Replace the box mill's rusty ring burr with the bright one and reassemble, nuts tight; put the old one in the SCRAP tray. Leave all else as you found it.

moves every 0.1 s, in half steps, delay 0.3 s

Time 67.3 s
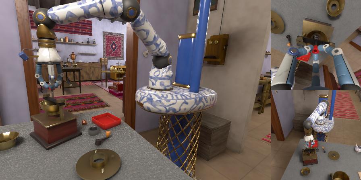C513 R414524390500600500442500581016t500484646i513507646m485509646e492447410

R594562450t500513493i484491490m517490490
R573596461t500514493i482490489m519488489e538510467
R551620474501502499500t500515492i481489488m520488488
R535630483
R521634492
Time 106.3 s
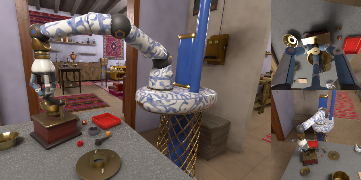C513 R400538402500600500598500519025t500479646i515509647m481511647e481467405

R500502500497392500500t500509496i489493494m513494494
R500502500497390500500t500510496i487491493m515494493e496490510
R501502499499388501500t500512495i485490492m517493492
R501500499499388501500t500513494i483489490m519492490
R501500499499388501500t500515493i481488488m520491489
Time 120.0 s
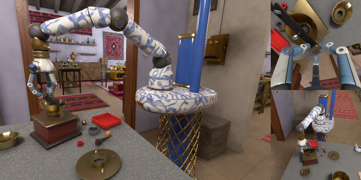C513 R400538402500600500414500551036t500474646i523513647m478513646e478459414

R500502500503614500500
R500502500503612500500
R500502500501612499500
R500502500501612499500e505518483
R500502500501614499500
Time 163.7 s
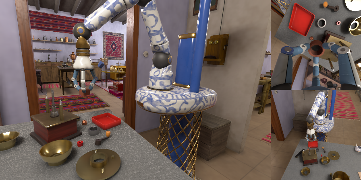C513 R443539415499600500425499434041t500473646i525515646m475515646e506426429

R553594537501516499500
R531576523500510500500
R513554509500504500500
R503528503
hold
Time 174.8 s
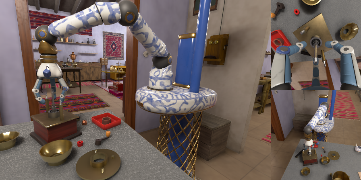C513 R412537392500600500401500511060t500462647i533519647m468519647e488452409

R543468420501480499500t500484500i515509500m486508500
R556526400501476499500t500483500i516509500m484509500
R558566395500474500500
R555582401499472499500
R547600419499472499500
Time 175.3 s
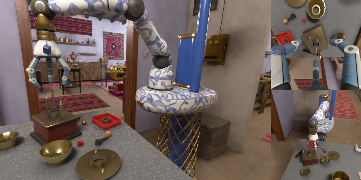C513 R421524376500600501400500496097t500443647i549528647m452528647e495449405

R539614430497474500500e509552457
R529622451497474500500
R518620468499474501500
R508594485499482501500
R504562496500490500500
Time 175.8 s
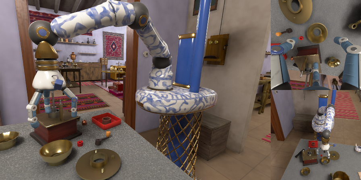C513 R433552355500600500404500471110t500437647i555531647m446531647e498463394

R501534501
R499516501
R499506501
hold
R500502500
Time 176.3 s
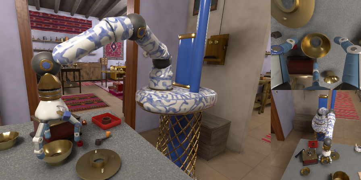C513 R434567352500600501408500462110t500437647i555531647m445531647e496470391

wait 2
R500512500
R500524500
R500528500
R500524500
R500516500497500500500
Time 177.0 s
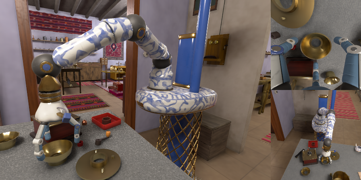C513 R434569352500600501408500462110t500437647i555531647m445531647e495472391

hold
hold
Rt500504500i498499500m502499500
Rt500507500i496498500m504498500
Rt500505500
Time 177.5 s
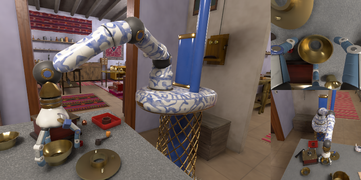C513 R434573352500600499408500462110t500438647i555531647m446531647e494473391

Ri496498500m504498500
Ri496498500m504498500
Rt500501500i496498500m504498500
Rt500502500i496498500m504498500
Rt500503500i496498500m504498500
Rt500503500i496498500m504497500
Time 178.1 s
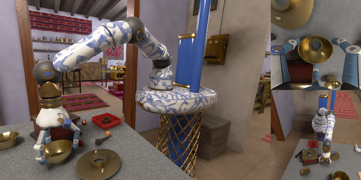C513 R434572352500600499408500462096t500443647i548528647m452528647e494473391

Rt500503500i501500500m500499500
Rt500501500i496498500m504498500
Rt500508500i487493499m513493499
Rt500515499i479488497m521488497
Rt500517498i477487496m523487496
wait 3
R500494500
R499480501
R499444504500506500500
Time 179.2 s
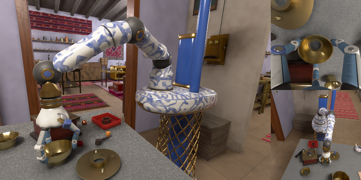C513 R434573352500600499408500462087t500448647i544526647m456526647e494473391

R496408507501514499500
R491384516503520500500
R484378526501524501500e518442522
R476378541500524500500e513444528
R469384555501524499500
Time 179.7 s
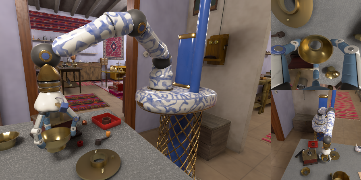C513 R433554354500600500404500471087t500448647i544526647m456526647e497463394

R459394571501526499500
R456406581500526500500
R449420591500524500500
R446436597501524499500
R448478593501522499500
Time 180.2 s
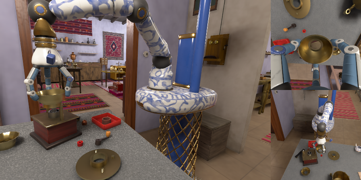C513 R424523371500600499400500494087t500448646i544526647m456526647e497449404

R457522577501516501500
R475556545501510501500
R494574516e491520486
R500582503e493524480
R501578499e492522485
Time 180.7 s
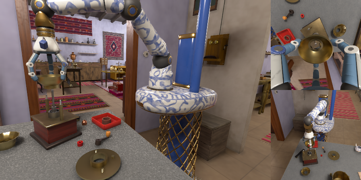C513 R412521392500600500401500511087t500448646i544526647m456526647e490448412

R500560500e494518489
R501540501
R503522500
R501510499
R500504500i479486496m521486496
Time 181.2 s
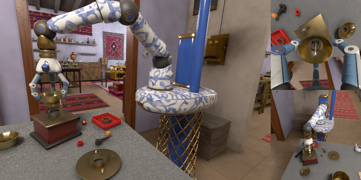C513 R412539392500600500401500512087t500448646i544526647m456526647e488454408

hold
hold
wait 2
R501508499
R501514499
R501518499
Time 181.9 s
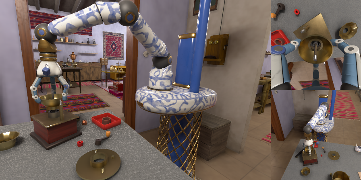C513 R412540392500600500401500511087t500448646i544526647m456526647e488454408

R500522500
R501522501
R501520501
R500512500
hold
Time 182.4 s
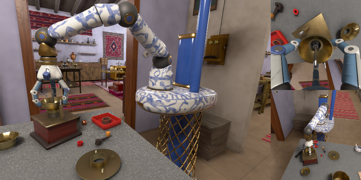C513 R412545392500600500401500511087t500448646i544526647m456526647e487456407

hold
Rt500512499i484490497m516490497
Rt500504500i494497500m506496500
Rt500499500i501500500m499500500
Rt500499500i501501500m499501500
Rt500499500i501501500m499501500
Rt500498500i502501500m498501500
Rt500495500i505503500m495503500
Rt500491500i508504500m492505500
Rt500494500m493504500
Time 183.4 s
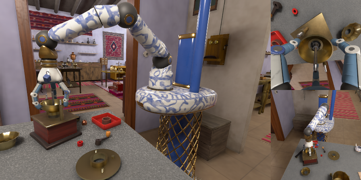C513 R412546392500600500401500511092t500445646i546527647m454527647e487456407

hold
hold
hold
hold
hold
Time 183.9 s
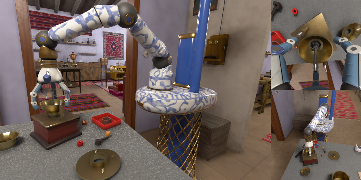C513 R412546392500600500401500511110t500437647i554531647m446532647e487456407

R500482500
R500458500
R500436500
R499422507500494500500t500506500i498499500m501499500
R492418539499472499500t500512500i493496500m506496500
R485428579499446499500t500513500i490494500m510494500
R478458610500424500500t500508500i490494500m510494500
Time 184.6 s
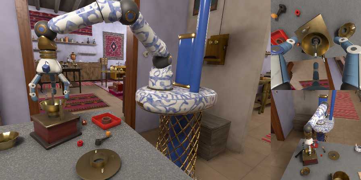C513 R412533392500600500400500510109t500438647i554531647m446532647e489451409

R478500618499410501500i490494500m510494500e481476556
R482558600499404501500t500502500i490494500m510494500
R488604570499404501500t500504500i490494500m510494500
R492630544501402501500t500509500i489494500m511494500
R495636526500402503500t500512500i495498500m509495500
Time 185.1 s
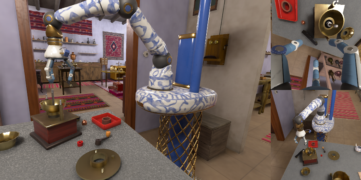C513 R407528418500600499418500442078t500451647i539522647m460523647e485443424

R498636514499402501500t500512500i495497500m505497500
R500630508499408501500t500502500i496498499m503498499
R502602504499434501500t500506499i488493497m511494497
R503568500499460501500t500502500i498499500m502499500
R501536499500482503500t500509498i493496498m508496498
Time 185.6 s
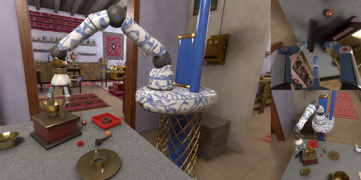C513 R406563426501600500495500400052t500465647i529517647m471517647e471455430

R501518499t500501500i504503501m496502501
hold
R500502500
hold
hold
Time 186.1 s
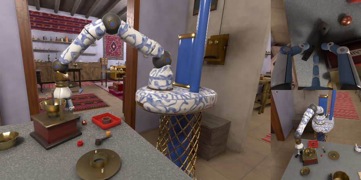C513 R406573426500600500514500401044t500469646i525515646m475515646e468459431

R500502500
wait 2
R500512500
R500522500
R500528500e494514492
R500526500
R500516500
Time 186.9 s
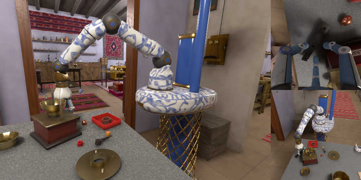C513 R406574426500600500514500401047t500468646i527516646m473516646e467461431

hold
hold
Rt500502500i498499500m502499500
Rt500504500i496497500m504498500
hold
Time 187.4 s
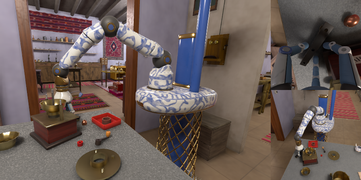C513 R406578426500600500514500401047t500468646i527516646m473516646e467463430

Rt500504500i496497500m504498500
Rt500504500i496498500m504498500
Rt500501500i496498500m504498500
Rt500498500i496498500m504498500
Ri496498500m504498500
Ri496498500m504498500
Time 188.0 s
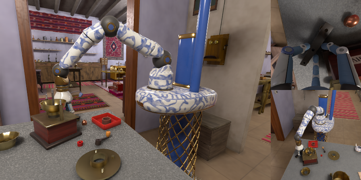C513 R406578426500600500514500401035t500474646i521512646m478513646e467463430

Ri496497500m504497500
Ri496497500m504497500
Ri496497500m504497500
Ri496498500m504497500
Ri496498500m505497500
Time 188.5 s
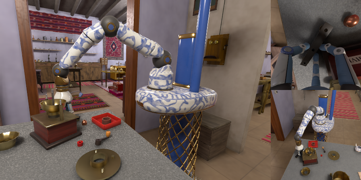C513 R406578426500600500514500401028t500472646i516509647m484510647e467463430

Ri495497500m505497500
Ri495497500m505497499
Ri499499500m506496499
Rm505496499
Rt500501500m505496499
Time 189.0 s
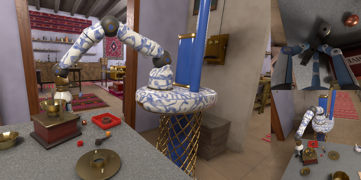C513 R406578426500600500514500401020t500471647i510506647m490507647e467463430

Rt500505498i493495496m505496496
Rt500511497i487492493m511493492
Rt500515495i483490489m515490489
Rm514491490
Ri485491490m514490490
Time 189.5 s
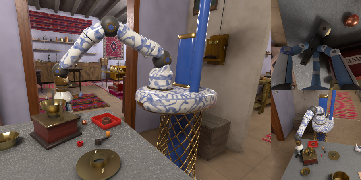C513 R406578426500600500514500401015t500470647i508505646m494505646e467463430

hold
hold
R500494500
R500482500500502500500
R499454499500510500500
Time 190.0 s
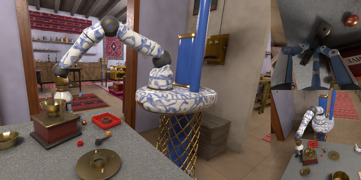C513 R406578426500600500514500401013t500471647i506504646m495504646e467463430

R498424496500518500500
R502398489500528500500
R503384481501534499500
R503380467501536499500
R504384455501536499500e543464480
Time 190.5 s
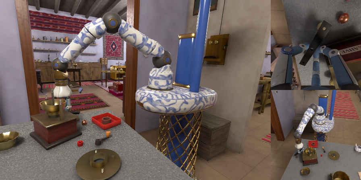C513 R406566425500600500504500400013t500471647i506504645m495504646e472454430

R507392442500536497500e540474474
R509400427500536497500
R509412416501536499500
R510428409501536499500
R511460407500534500500
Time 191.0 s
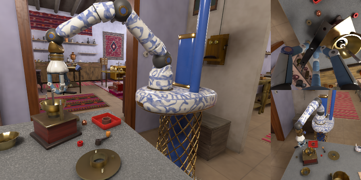C513 R407534413500600500470500405013t500471647i506504645m495504646e483444424

R510494417500532500500
R506518449500522500500
R502530483500510500500
R500524500
R500512500
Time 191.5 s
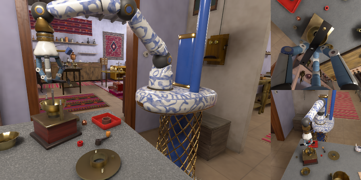C513 R410522390500600500442500419013t500471647i506504645m495504646e486448416

R501506501
hold
hold
hold
hold
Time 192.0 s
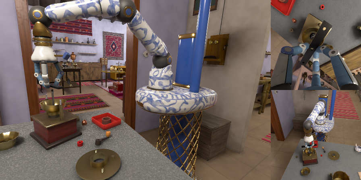C513 R410526389500600500440500420013t500471647i506504645m495504646e486449415

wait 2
R500506500
R499514501500498500500
R499522501
R499524501
R500514500
R500504500
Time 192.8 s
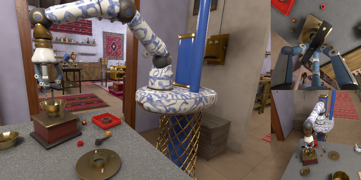C513 R410529390500600500440500420013t500471647i506504645m495504646e485449415

hold
hold
R500516500
R500530500
R501536501
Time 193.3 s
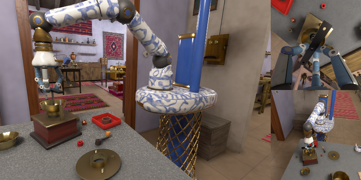C513 R410531390500600500441500420013t500471647i506504645m495504646e485450415

R501538501
R500522500
hold
hold
hold
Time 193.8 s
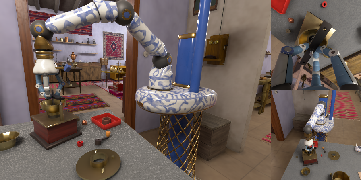C513 R410539390500600500441500420013t500471647i506504645m495504646e483452414

hold
R500516500
R500530500t500511496i489493493m511493492
R500524500t500504499i496498498m504498498
Rt500499500i501500500m499500500
Rt500499500i501501500m499500500
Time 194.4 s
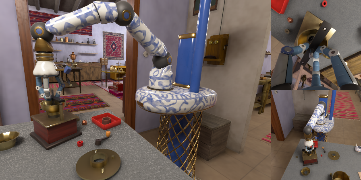C513 R410541390500600500441500420013t500471647i506504645m495504646e483453413

Rt500499500i501501500m499501500
Rt500498499i502501499m498501499
Rt500495500i506503500m494503500
Rt500490499i516509500m484508500
Rt500493500i518510501m482510501
Rt500497500
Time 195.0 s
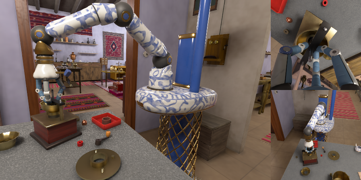C513 R410542390500600500441500420021t500466647i509506645m491506646e483454413

Rt500502500m492504500
Rt500504500
Rt500504500
Rt500504500
Rt500504500
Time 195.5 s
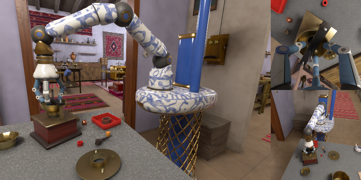C513 R410542389500600500441500420051t500462647i527516646m473515646e483454413

R500500500t500504500
R500484500
R500464500
R501442501e512482505
R499426504499498499500t500503500i498498500m502499500e512480508
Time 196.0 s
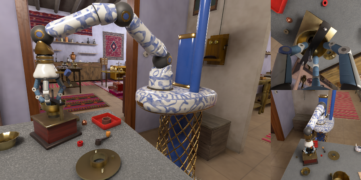C513 R410541389500600500441500420048t500468647i527516647m473516646e483453414

R488416519499488499500t500502499i497498499
R475422542500476500500t500506498i492495497m508495497
R462468571500466500500t500501500i499500500m501500500
R452524591500458500500t500504500i495497499m505497499
R448564593500454500500t500499502i503501502m498501502
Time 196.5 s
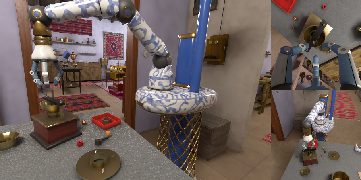C513 R408521394500600499448500415040t500471646i524514645m475514646e484448418

R451584586499454501500t500502499i497498499m503498499
R461596573499456501500t500498500i503502501m498501501
R469608561499456501500t500498500
R477616546500454503500t500498501m497502501
R483620533500454503500
